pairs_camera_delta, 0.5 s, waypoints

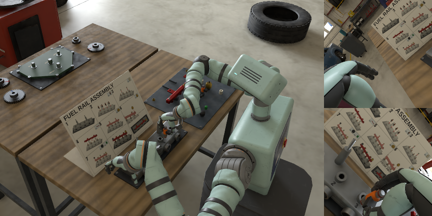R 22 97 1456, -1 76 65, -82 -39 43, 28, tips 14 18 104, 20 58 106, 6 58 105. L -129 224 1103, -3 75 66, 87 34 -36, 81, tips 13 10 103, 18 -89 104, 3 -89 105. Base. Camera 1170, 3 -75 -66

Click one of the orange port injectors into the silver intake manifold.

R: position x=-97 y=+62 z=-78 rotation rx=-0.8 ry=+0.1 rz=+0.1 grip=-15 thumb thumb_x=+2 thumb_y=+18 thumb_z=-5 index index_x=-2 index_y=-10 index_z=-2 middle middle_x=+0 middle_y=-9 middle_z=-3 | L: position x=+0 y=+0 z=+0 rotation rx=+0.1 ry=+0.0 rz=+0.1 | base forward=+0 left=+0 turn_left=+0.0
